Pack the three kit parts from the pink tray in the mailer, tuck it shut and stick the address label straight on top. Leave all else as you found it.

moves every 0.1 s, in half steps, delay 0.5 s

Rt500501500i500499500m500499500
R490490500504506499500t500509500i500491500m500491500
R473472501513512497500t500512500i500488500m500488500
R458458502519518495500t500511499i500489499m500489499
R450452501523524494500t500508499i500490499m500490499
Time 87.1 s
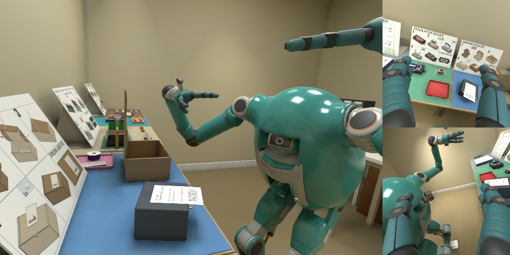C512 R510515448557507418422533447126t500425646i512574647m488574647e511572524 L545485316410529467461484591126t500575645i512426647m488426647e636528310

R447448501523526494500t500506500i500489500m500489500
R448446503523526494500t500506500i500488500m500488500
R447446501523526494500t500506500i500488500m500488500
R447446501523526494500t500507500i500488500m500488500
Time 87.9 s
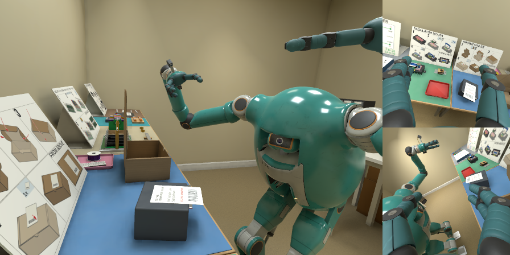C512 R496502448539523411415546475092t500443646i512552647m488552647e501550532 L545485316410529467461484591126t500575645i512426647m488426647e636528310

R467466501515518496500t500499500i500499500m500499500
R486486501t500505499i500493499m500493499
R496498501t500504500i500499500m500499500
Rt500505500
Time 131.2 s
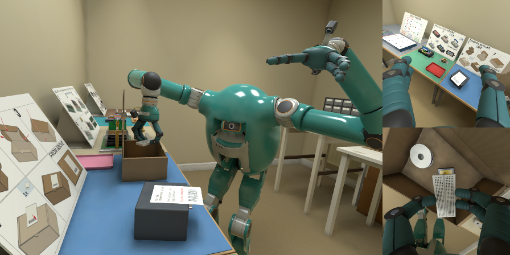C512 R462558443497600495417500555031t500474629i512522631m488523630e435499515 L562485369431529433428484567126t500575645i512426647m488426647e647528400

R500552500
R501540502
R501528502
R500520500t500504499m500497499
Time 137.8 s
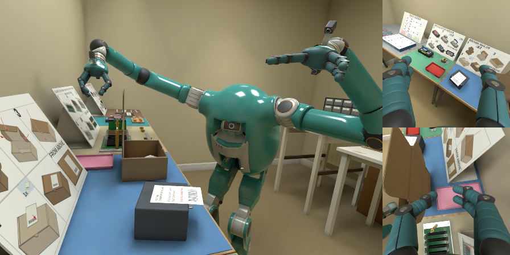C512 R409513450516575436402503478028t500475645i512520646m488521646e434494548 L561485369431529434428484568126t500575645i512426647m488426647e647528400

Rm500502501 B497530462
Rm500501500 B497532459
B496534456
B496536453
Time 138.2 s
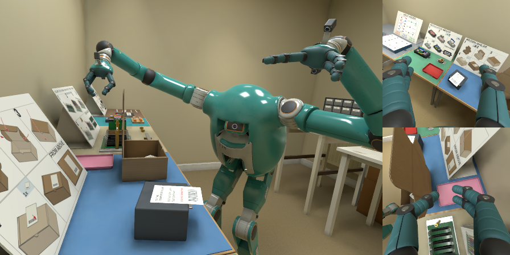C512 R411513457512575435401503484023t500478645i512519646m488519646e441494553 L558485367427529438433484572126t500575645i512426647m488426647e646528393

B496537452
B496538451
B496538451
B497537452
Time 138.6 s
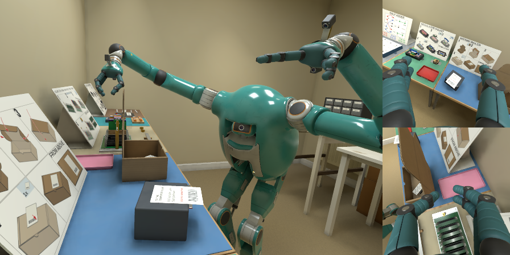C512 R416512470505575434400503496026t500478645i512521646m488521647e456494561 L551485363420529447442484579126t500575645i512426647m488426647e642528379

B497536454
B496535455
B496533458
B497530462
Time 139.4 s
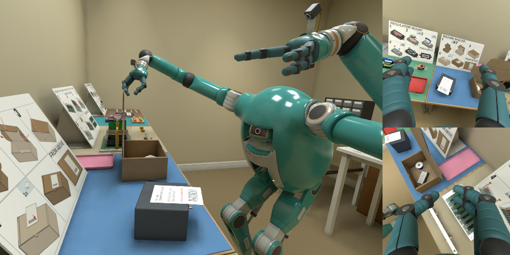C512 R434513498486575435403503525026t500478645i512521646m488521647e498494574 L533485357408529472467484593126t500575645i512426647m488426647e624528347

B499511486
B499506492
hold
hold
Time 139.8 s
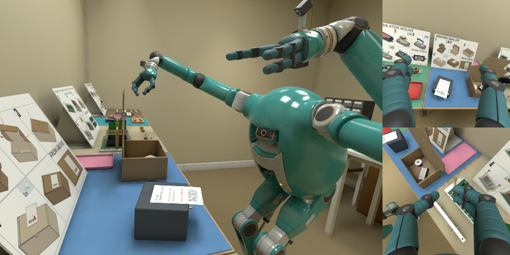C512 R441512505480575437406503533026t500478645i512521646m488521647e515494576 L527485356406529481475484595126t500575645i512426647m488426647e616528336

hold
hold
hold
hold
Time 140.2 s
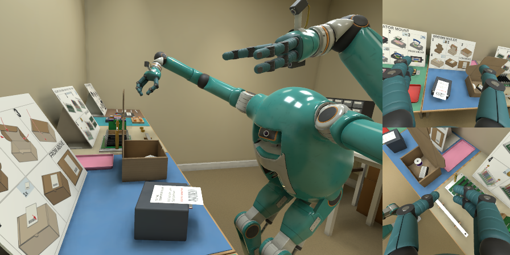C512 R445512509477575438407503538026t500478645i512521646m488521647e522494576 L524485356405529485480484597126t500575645i512426647m488426647e612528332

hold
R492506481500496500500 L485506504499506498500t500494500i500506500m500506500
R483514460498490501500 L468512508496512495500t500488500i500512500m500512500
R474524439498486501500 L452520510494518492500t500489500i500512500m500512500
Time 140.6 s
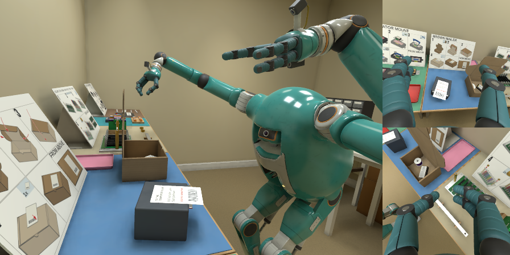C512 R445512509477575438407503538026t500478645i512521646m488521647e522494576 L524485356405529485480484597126t500575645i512426647m488426647e612528332

R471530426497484502500 L443522515494522492500t500491500i500511500m500511500
R469534420497482502500 L441524516494524492500t500493500i500511500m500511500
R468536421497482502500 L441526516493526491500t500494500i500511500m500511500
R469538422497482502500 L442526518493526491500t500494500i500511500m500511500
R473540427497482502500 L444526516493524491500t500493500i500511500m500511500e453508512
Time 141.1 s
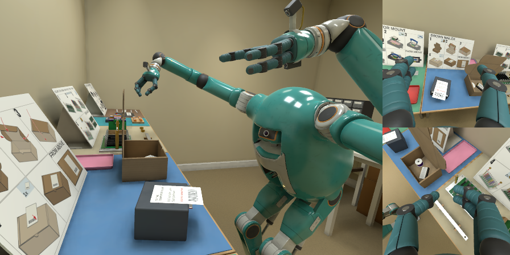C512 R444514505479575437406502534026t500478645i512521646m488521647e519495573 L521487357405530489484485598119t500569646i512433647m488433647e611528332

R478536441498488504500 L445526518493524491500t500493500i500511500m500511500e450508514
R486530457500494503500 L445528521493526491500t500492500i500511500m500511500e447506517
R495516478498496501500 L443526522493524491500t500491500i500512500m500512500
R498506491 L445526524493524491500t500491500i500512500m500512500
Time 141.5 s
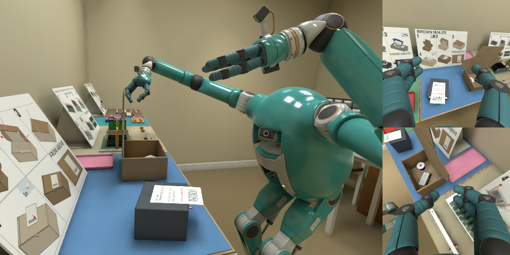C512 R437521488487573433402502521026t500478645i512521646m488521647e509498560 L508492361407537504500491600094t500558646i512447647m488447647e604528333

R499500498 L446526525493524491500t500491500i500512500m500512500
L447530524493524491500t500490500i500512500m500512500
L449532525494524492500t500489500i500506500m500506500
L447532527494524492500t500488500i500505500m500505500
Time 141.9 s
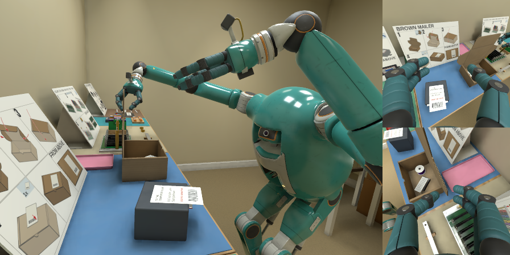C512 R432528475492572431401500512026t500478645i512521646m488521647e503502547 L496498365412544519519496598073t500550646i512460647m488460647e593529336

L448534528493524491500t500487500
L450534527493524491500t500494498i500506498m500506498
L452536526493524491500t500496500i500501500m500501500
L453538527491524492500t500498500
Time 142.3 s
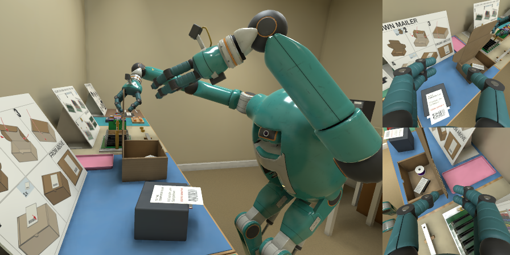C512 R432529474492572431401500511026t500478645i512521646m488521647e502503547 L484504371420552531536499593047t500538646i512474647m488474647e581528342

L454540529491524492500
L454540529493524491500i500499500m500499500
L457542529493524491500t500499500
L460542530493522491500
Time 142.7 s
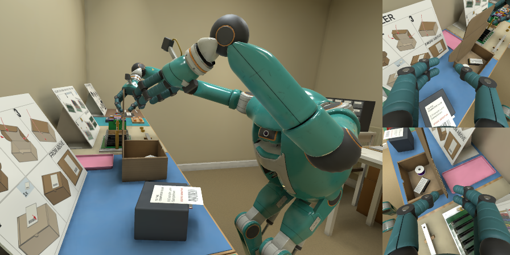C512 R432529474492572431401500511026t500478645i512521646m488521647e502503547 L474511376430558541551501586029t500525646i512479647m488479647e570526349

L467536523494518492500
L477528519493514495500
L487516510495508497500
L495506504499504498500
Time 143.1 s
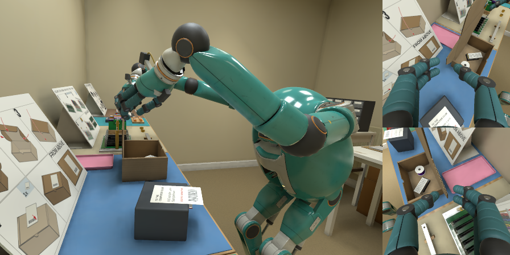C512 R432529474492572431401500511026t500478645i512521646m488521647e502503547 L463520383445566551568501573026t500523646i512480647m488480647e558522359

hold
L500500500500500500500
hold
hold
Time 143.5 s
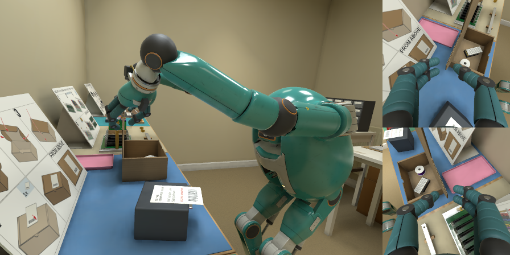C512 R432529474492572431401500511026t500478645i512521646m488521647e502503547 L456528389456571555578500562026t500522646i512479647m488479647e550515371

R499510493 L495512509
R499520486 L491524517
R502530480 L490530523
R505530478t500503500i500497500m500495500 L493530523t500495500i500504500m500504500
R507528479t500504500i500496500 L495530522i500505500m500505500
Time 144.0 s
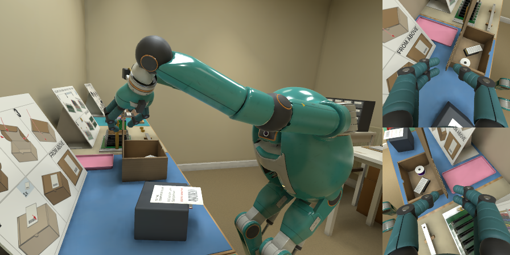C512 R432529474492572431401500511026t500478645i512521646m488521647e502503547 L456529389458572555580500560026t500522646i512479647m488479647e548513373

R506524482t500504500m500495500 L495524519t500494500i500505500m500505500
R504514489t500504501i500496501m500494500 L497516510t500495500i500505500m500505500
R502504496t500504501i500496501m500495500 Lt500495500i500505500m500505500
R500500500t500505500i500495500m500494500 L500500500t500495500i500505500m500505500
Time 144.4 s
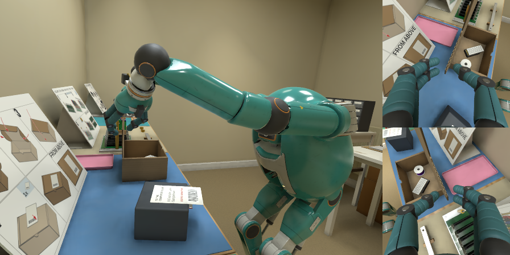C512 R432533471492572431401500511026t500478645i512521646m488521647e502504546 L454533393458572555580500561026t500522646i512479647m488479647e548517374

Rt500506500i500494500m500494500 Lt500495500i500505500m500505500
Rt500506500i500494500m500499500 Lt500495500i500505500m500505500
Rt500506500i500494500 Lt500500499i500505500m500501500
Rt500501499i500494499 Li500506499
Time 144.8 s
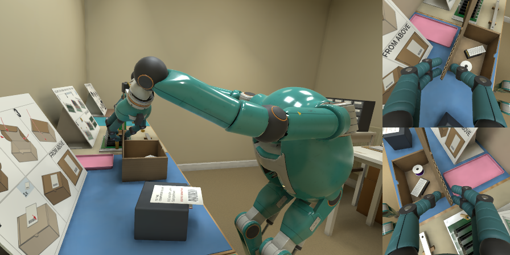C512 R433538467492572431401500511017t500482645i512517646m488515647e501507546 L453538396458572555580500561014t500515646i512485647m488485647e548521374

Rt500503499i500498499m500496499 Lt500494497i500503498m500506497
R500500500500502500500t500507497i500496498m500491497e502490503 L501500502500498500500t500488496i500505497m500509496e499500498
R511500501500514500500t500512494i500493496m500488495 L509500505500486500500t500485494i500506496m500512495e516532475
R522500503500528500500t500513494i500492496m500488495 L519500508500472500500i500507497
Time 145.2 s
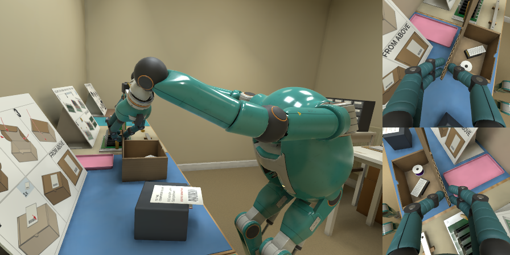C512 R433538468492572431401500511005t500489646i512511647m488511647e501507546 L453538396458572555580500561004t500511646i512490647m488489647e548521374

R530500499500536500500m500488495 L526502513500464500500t500489495
R530498496500538500500t500511495 L525498516500462500500
R529498492500538500500m500487495 L523498523503462500500
R530498489500538500500e521462519 L518500526503462500500
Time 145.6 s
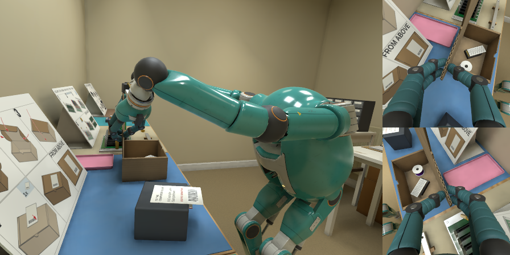C512 R433538467492572431401500512001t500491646i512507646m488511647e501506546 L453538397458572555579500561000t500509645i512495646m488490647e548521374

R529498482497538500500e515466509 L516498530500462500500
R527498479497540500500 L513498533500462500500i500509495
R524500476500540500500 L507500535500462500500
R521500475500538500500i500490496m500490496 L505500535502462499500
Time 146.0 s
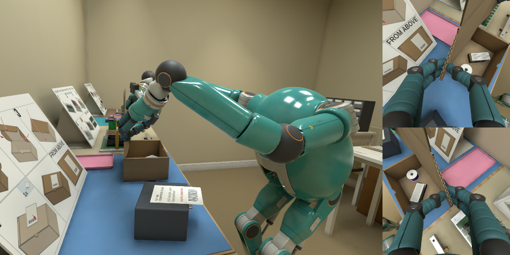C512 R438538468475572435406500535000t500492645i512506645m488511647e507502557 L458538398446572543562501578000t500508645i512494646m488489647e555531364

R519500472500538500500 L502500534502462499500i500512495m500508497e478504530
R515500470500538500500i500489495m500492497 L499500534500462500500e473500537
R512500470501538502500 L496500534500462503500
R512502473500538503500 L498504532500462503500i500512495m500506498
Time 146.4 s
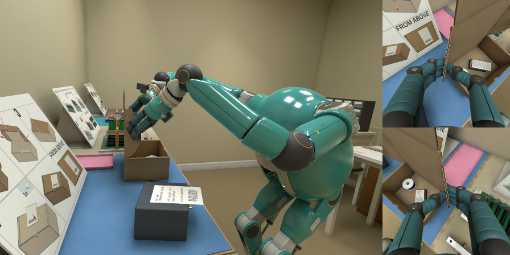C512 R443538466460572443418500558000t500493645i512507646m488509646e510495560 L461538402436572527540501592000t500507645i512493646m488491646e558534361

R517508476497536505500i500487495m500494498 L502508532498466504500i500511496m500505498
R521512481496530508500 L510514528498472507500
R527522492496518514500 L520524522497484515500
R534534501495504519500i500489496e497510502 L529534518496496521500
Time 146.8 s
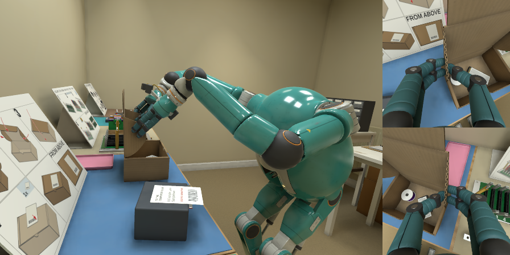C512 R447538461444572459442500581000t500492645i512509646m488507646e508491554 L462538409431572506508500600000t500507645i512491646m488493646e554534366

R534542511493490521500 L533542509496510521500
R527544514492480519500 L531546504497520518500
R519542518494474515500i500487495m500495497 L525544496497526515500
R511534517496474511500 L517536492497526510500i500513495m500504498
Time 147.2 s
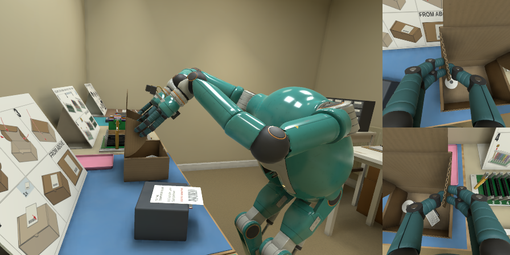C512 R451539458432569474465501594000t500492645i512509646m488506646e506489545 L463539413428569487482500598000t500508645i512490646m488493646e550534373

R505522509498482507500i500486495 L506524495498518504500i500514495
L499512498i500515494
R498504497502498499500 Li500511496m500505498
Ri500489496
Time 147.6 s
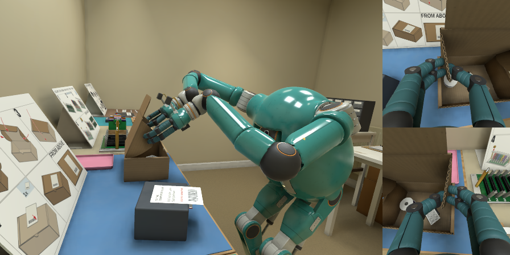C512 R457546460423555468462501592000t500492645i512510646m488506646e506493550 L470546415417555488485499599000t500508645i512490646m488493646e557543366

hold
Lt500491496i500510497m500504499
L496506501t500497499i500503499m500501500
Lt500501500i500499500m500499500
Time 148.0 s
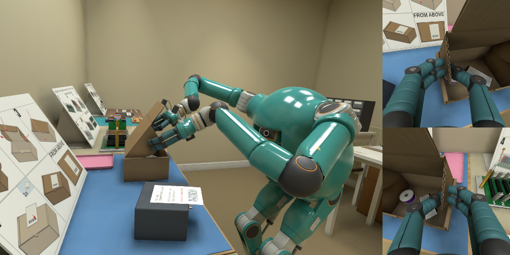C512 R459550462424550457451500587000t500492645i512509645m488507646e508498558 L473550414413550498497500600000t500508645i512491646m488493646e565548359

L498504501t500502500i500498500m500498500
Ri500488495m500495498 L504500502t500503500i500497500m500497500
L523486500t500504500i500497500m500496500
L543472499500502500500t500505500i500497500m500496500
L557464501497508502500t500511500i500490500m500489500
L563464499492514503500t500510500i500493500m500491500
L560464501489522506500i500495500m500493500
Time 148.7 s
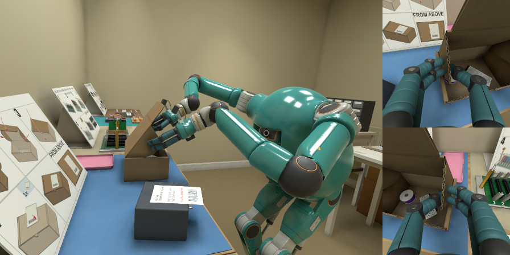C512 R459550462425550457451501587000t500492645i512509645m488507646e508497558 L473550414414550498498500600002t500509645i512488646m488491646e565548359

L551464506486528508500
L543462512485532510500
L536458517486532508500
L530454522486532508500
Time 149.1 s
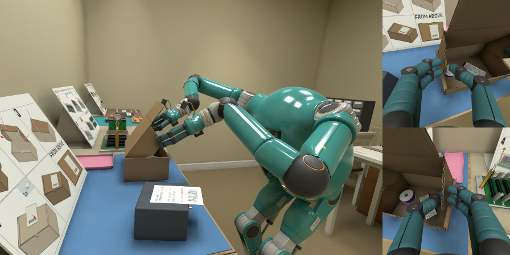C512 R459550462425550457451501587000t500492645i512508645m488507646e508497558 L481545415413550500500501600015t500516645i512483646m488485647e567545356

L526450526485532510500
L518450529485532510500
L512450531486532508500
L503452533486532508500
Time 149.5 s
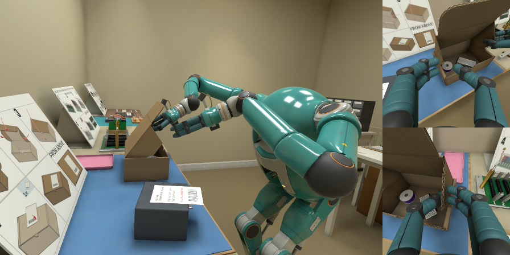C512 R459550462425550457451501587000t500492645i512508645m488507646e508497558 L493537417412545512519511597027t500523645i512478646m488478647e575540348

L493454536485532510500
L483458539485532510500
L476464540486532508500
L467470539486532508500
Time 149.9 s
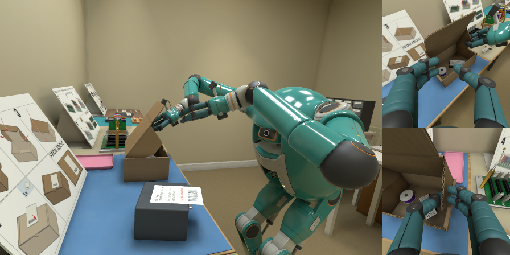C512 R459550462425550457451501587000t500492645i512508645m488507646e508497558 L499526423414542528541524588027t500523645i512478646m488478647e578532344

L460476540485532510500
L453482537485532510500
L449488535485532510500
L445494534485532510500
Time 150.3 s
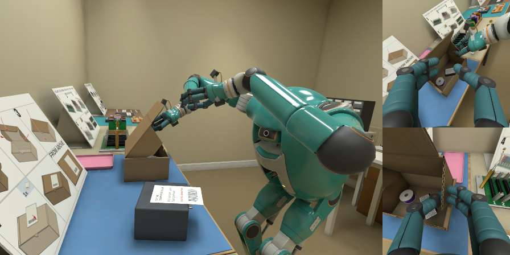C512 R459550462425550457451501587000t500492645i512508645m488507646e508497558 L498516431420540544558537573027t500523645i512478646m488478647e575526345

L444498529486532511500
L447504524487530510500
L455508518488526507500
L472506510492516506500
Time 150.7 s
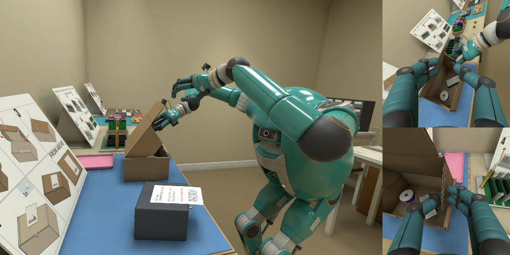C512 R459550462425550457451500587000t500492645i512508645m488507646e508497558 L490510440429541558571548552028t500523645i512478646m488478647e567522351

L488504504
L497500500498500501500
hold
hold
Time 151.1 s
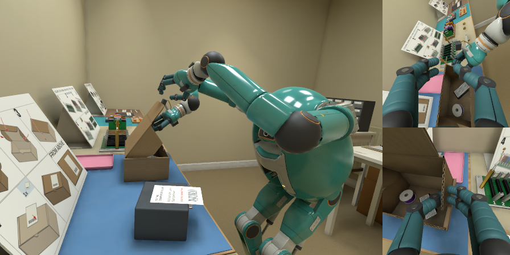C512 R459550462425550457451500587000t500492645i512508645m488507646e508497558 L479510447442543569577557529028t500523645i512478646m488478647e557522360

hold
L502514493500500503500
L501526489
L493534488500500503500
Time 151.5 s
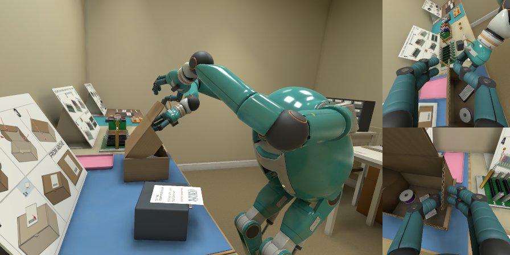C512 R459550462425550457451500587000t500492645i512508645m488507646e508497558 L475511449446545571577560521028t500523645i512478646m488478647e555522364

L483534491t500496500i500503500m500504500
L477534493t500495500i500504500m500505500
L481528495t500495500i500504500m500505500
Rt500512494i500488496m500496499 L489518496t500495500i500504500m500505500
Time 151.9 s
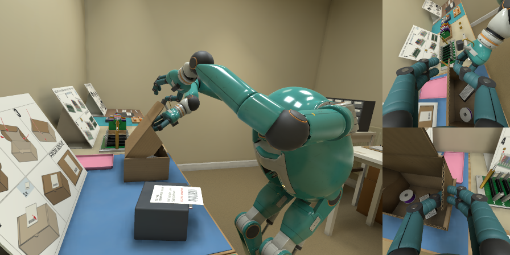C512 R459550462425550457451501587000t500492645i512508645m488507646e508497558 L475511448445545571577561521028t500523645i512478646m488478647e555523363

Lt500495500i500504500m500505500
Lt500495500i500504500m500505500
Lt500495500i500504500m500505500
Lt500495500i500504500m500505500
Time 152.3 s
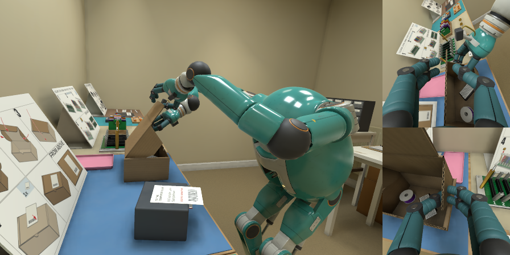C512 R459550462425550457451501587000t500492645i512508645m488507646e508497558 L472518446445544571576562521022t500520645i512480646m488481647e556527363

Lt500495500i500504500m500505500
Lt500495500i500504500m500505500
Lt500500499i500504500m500505500
Rt500509496i500490497 Lt500501499i500504500m500501499
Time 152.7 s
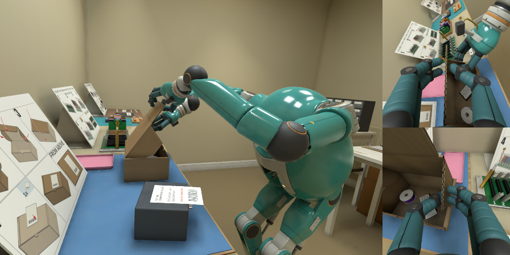C512 R459550462425550457451501587000t500492645i512508645m488507646e508497558 L471521446445544571576562521011t500514645i512485646m488486647e556529363

R497504500t500503499i500497499m500499500 Lt500496499i500501500m500503499
Rt500499500i500501500m500501500 Lt500489496i500504498m500506497
R500502500t500498500i500502500m500502500 Lt500484493i500508496m500511495
R505498503t500497500i500503500m500503500 Lt500484492i500510495m500513494
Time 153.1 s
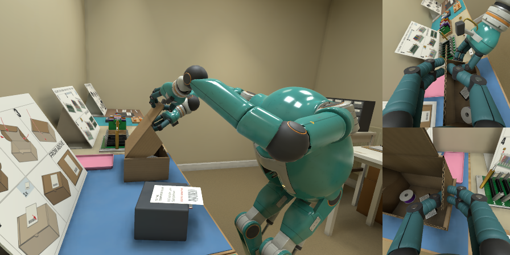C512 R459550462425550457451501587000t500492645i512508645m488507646e508497558 L471521446445544571576562521002t500509646i512489646m488491647e556528363

R520486512t500496500i500504500m500504500
R536472523t500496500m500504500 Lt500486493i500510495
R551456531499498496500t500489500i500511501m500511500
R559446535498496491500t500481500i500519501m500518500e544470549
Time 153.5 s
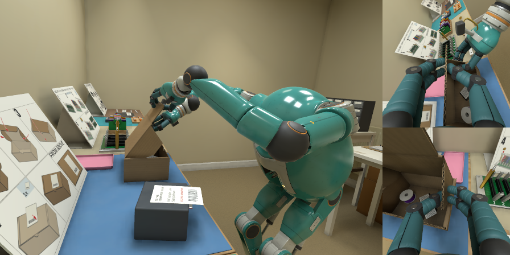C512 R459550462425550457451501587001t500491646i512509646m488508647e508497558 L471521446445544571576562521000t500508645i512491647m488492647e556528363

R551436529497494487500t500474499i500524500m500522500e549466548
R535428518499494483500t500477500i500523500m500524500
R511416507499492480500i500514500
R491410495497490480500
